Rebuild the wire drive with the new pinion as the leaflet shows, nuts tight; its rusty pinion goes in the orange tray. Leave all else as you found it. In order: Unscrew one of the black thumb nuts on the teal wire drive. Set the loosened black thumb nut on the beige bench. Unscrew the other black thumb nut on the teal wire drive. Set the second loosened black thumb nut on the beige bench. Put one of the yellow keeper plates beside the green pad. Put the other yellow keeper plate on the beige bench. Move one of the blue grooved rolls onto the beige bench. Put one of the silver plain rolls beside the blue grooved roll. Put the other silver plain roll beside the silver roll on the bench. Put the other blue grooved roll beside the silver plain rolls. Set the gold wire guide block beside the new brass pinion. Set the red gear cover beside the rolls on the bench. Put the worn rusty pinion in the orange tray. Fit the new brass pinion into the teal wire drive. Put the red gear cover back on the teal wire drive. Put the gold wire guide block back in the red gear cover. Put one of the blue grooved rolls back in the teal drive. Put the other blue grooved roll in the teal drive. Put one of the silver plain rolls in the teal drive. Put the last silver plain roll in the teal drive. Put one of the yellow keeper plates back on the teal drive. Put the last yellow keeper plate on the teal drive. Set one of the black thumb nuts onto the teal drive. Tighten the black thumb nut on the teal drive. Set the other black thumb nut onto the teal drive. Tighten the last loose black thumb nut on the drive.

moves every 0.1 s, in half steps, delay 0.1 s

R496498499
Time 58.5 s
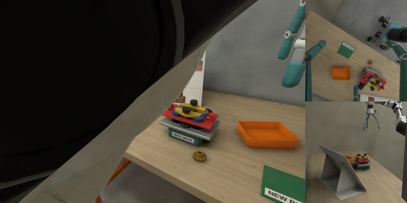C525 R558515303500600500417500555175t500404700i583548700m417548700e526456220

R496494501t500506500i495497500m505497500
R495490503t500512500i490494500m510494500
R492488508500502500500t500512500i490494500m510494500
R488488516t500511500i491495500m509495500
R487492522500504498500t500511500i490495500m510495500
R483496527500506498500t500511500i491495500m509495500
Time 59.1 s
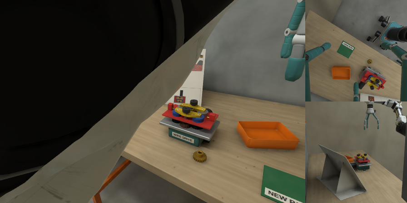C525 R558514304500600500417500556151t500419700i571541700m429541700e526455222

R480500532500506500500t500511500i491495500m509495500
R477504538500506500500t500511500i491494500m509494500
R475506544502506500500t500511500i491494500m509494500
R475510547502508500500t500511500i490494500m510494500
R472512549502508500500t500511500i490495500m510495500
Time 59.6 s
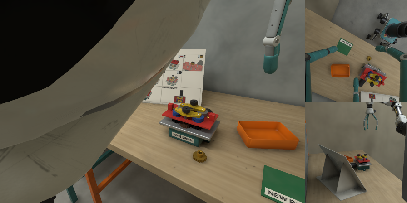C525 R554514312500600499420501560114t500438700i556532700m445532700e526450227

R470516550500508500500t500511500i490495500m510495500e519488533
R469518552500508500500t500512500i490494500m510494500e531500534
R471520553502508500500t500512500i490494500m510494500e535502535
R471520553502508500500t500511500i490494500m510494500e524496536
R471520553502506500500t500505500i496497500m504497500e522494538
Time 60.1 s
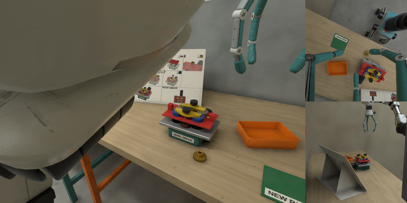C525 R548518323500600499424501565077t500457700i539523700m461523700e530446236

R469522552500506500500t500503500i495497500m505497500e530500540
R471522553502506500500t500505499i494497499m506497499e532502540
R472524551502508500500t500512497i486493497m514493497e529502542
R472522551502508500500t500499500i499500500m501500500e531504542
R470524550502508500500i504502501m496502501e535510545
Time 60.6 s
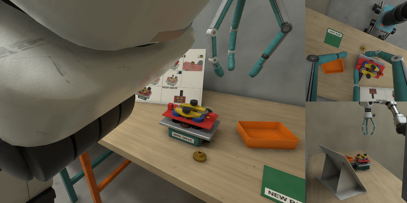C525 R542524336500600500427500569050t500469698i527516699m473516699e535443247

R472524551500506500500e537514546
R472526549500506500500e530510548
R472526549502506500500e526506549
R472526549502506500500e526508549
R472526549502506500500e523506553
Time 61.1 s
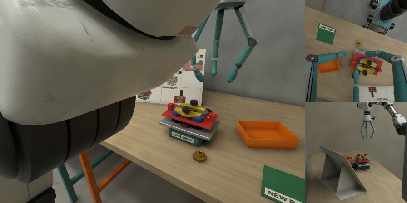C525 R536530347500600499431501573059t500464700i531518699m469518699e541443260

R472528549500508500500e520508554
R472530549502508500500e522512554
R473530547502506500500e521514552
R475530544502506499500e519514550
R478528540500506498500e522518546
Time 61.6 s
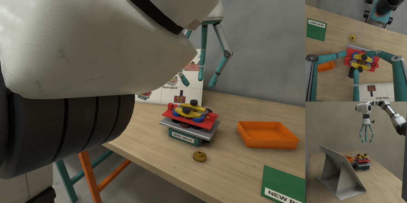C525 R530537359500600500435500576059t500464700i531518699m469518699e544444273

R479528536e521518542
R483526531502504500500
R484524525502504500500
R486520517
R489518514e512514519
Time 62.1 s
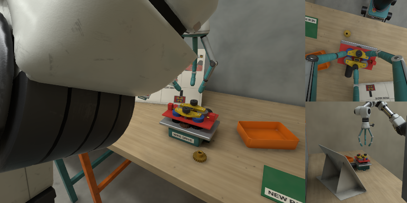C525 R526544367500600500438500579059t500464700i531518699m469518699e547446284

R491516510e520522513
R494512507e523526507
R498508501e518522502
hold
hold
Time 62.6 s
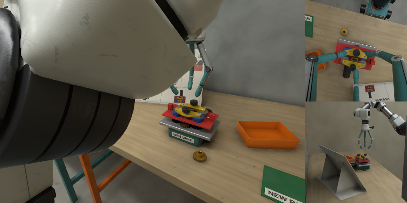C525 R525548369500600500439500579059t500464700i531518699m469518699e549449287

R496498499
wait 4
R494496499
hold
hold
hold
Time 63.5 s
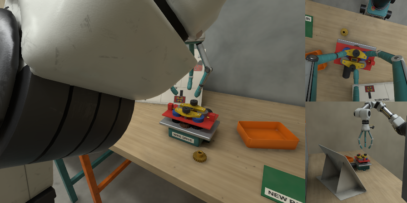C525 R524548369500600500439500579059t500464700i531518699m469518699e549449287

R498500501t500501500i499500500m501500500
R498512501t500506500i495497500m505497500
R498526501500502500500t500511500i491495500m509494500
R498542500t500504499i494496499m506496499
R498550500t500501500i499499500m501500500
R496552499t500500501i500499500m501500500
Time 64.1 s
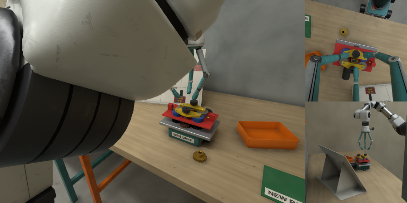C525 R525552369500600500439500579042t500472699i524514699m476513699e550450289

R496550499t500507499i493496499m507496499
R496540501t500502500i498499500m501499500e513518513
R498530500t500503500i498499500m502499500e514520509
R498516500t500506499i494497499m506496499
R498508500t500504500i497498500m503498500
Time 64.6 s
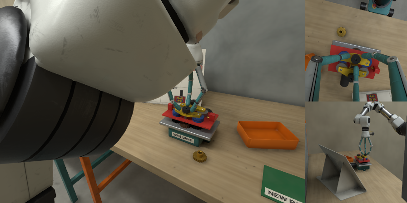C525 R524563369500600500439500580036t500475699i521512699m479512699e552453293

Rt500504501i497499501m503498501
Rt500503501i502501501m502499501
Rt500505500m503498500
Rt500501500m505498500
Rt500505498i494497498m505497498
R496498499500492500500t500509497i488493497m510494496
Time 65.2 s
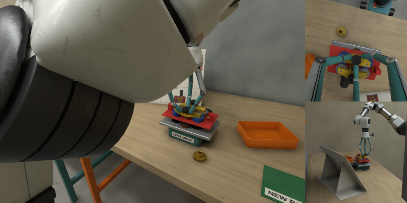C525 R525564369500600500439500580026t500481700i519511699m485509700e552453293

R494498499500450500500t500512496i487492496m512492495e522530493
R496498499500404500500t500510497i489494497e539556491
R498496500500374500500t500511496i491493496m514494495e543564490
R498496500500364500500t500513496i490492496m516494494
R496496499500362498500t500514496i488490495m518492494
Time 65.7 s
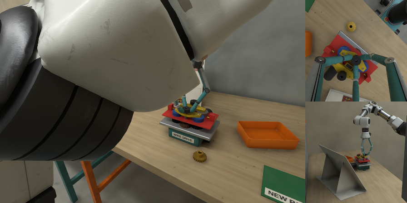C525 R525564369500600500405500532022t500483699i515510699m484508699e557460292

R496496499500362498500i486489494m518490493e522538495
R496496499500360498500
R496496499500360500500e522540495
R498496500500360500500
R496498499500362500500
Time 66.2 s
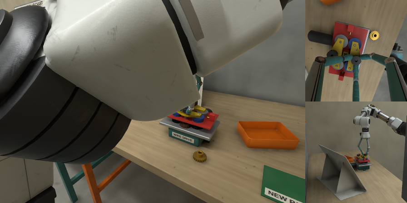C525 R524564369500600500428500431022t500483699i515509699m485508699e562468292

R498496500500362500500
R498496500500362500500
R498496500500360500500
R496496499500360498500e514528493
R496496499500360498500
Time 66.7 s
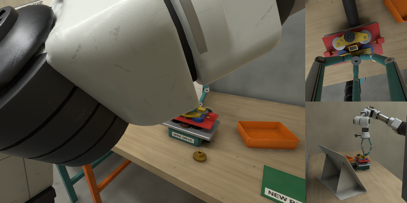C525 R525564369500600500529500404022t500483699i515509699m485508699e564472292

R498498500500362500500
R498496500500362500500e512528494
R498496500500362500500
R498496500500360500500e505514497
R498496500500360500500e497492495
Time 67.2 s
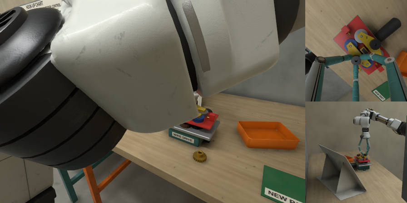C525 R525564369500600500598500481022t500483699i515509699m485508699e566478292

R498496500500360500500
R496496499500362500500
R496496501500362500500e503504495
R498496501500360500500
R496496499500360500500i486488494
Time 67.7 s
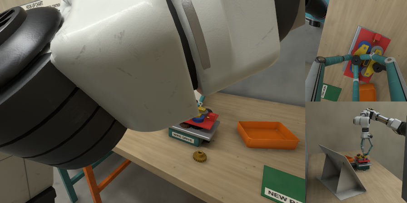C525 R525564369500600500561500579022t500483699i515509699m485508699e566477292

R496496499500370500500t500510497i490491496m513493495
R496496499500416500500t500503499i496497499m505498499
R496496499500474500500t500499500i500501500m499500500
R496496499500544500500t500499500i501501500m499501500
R496498499500594500500t500498500i502501500m499501500e497492497
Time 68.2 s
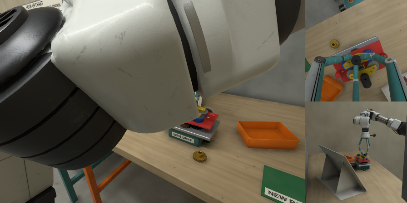C525 R525564369500600500501500600025t500481699i516510699m483509700e566478292

R498498500500624500500t500498500i502501500m498501500
R498498500500634500500t500497500i503502500m497501500e495488495
R498498500500636500500t500497500i501501500
R496498499500636500500i501500500
R496498499500636500500i501500500m499501500e490480498
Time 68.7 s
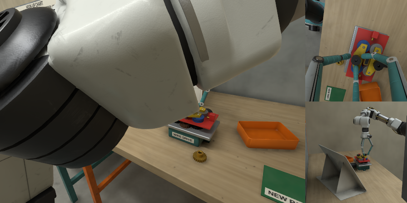C525 R525564369500600500583500556033t500477700i519512699m480511700e565474291

R496498499500638500500
R498498500500638500500e490480498
R498496501500636500500
R498496500500636500500e490482498
R496498499500636500500
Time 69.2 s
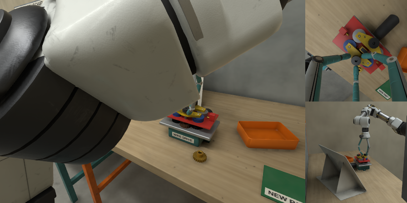C525 R525564369500600500588500453034t500477700i520512699m479512700e562468292

R496498499500636500500
R498498500500636498500e484472500
R498496500500636500500
R498498500500636500500e490484500
R498496500500636500500e494490499
